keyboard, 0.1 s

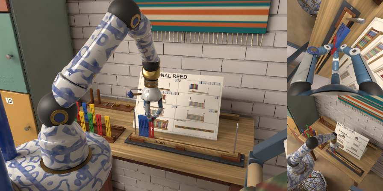R 17 529 981, -2 100 -6, 38 6 92, 3, tips 0 -12 146, 5 6 144, -6 6 144. Base. Camera 664, -1 39 92, 100 3 0

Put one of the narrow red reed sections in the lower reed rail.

> x3 thumb 0 -18 10 index 17 14 15 middle -16 12 13
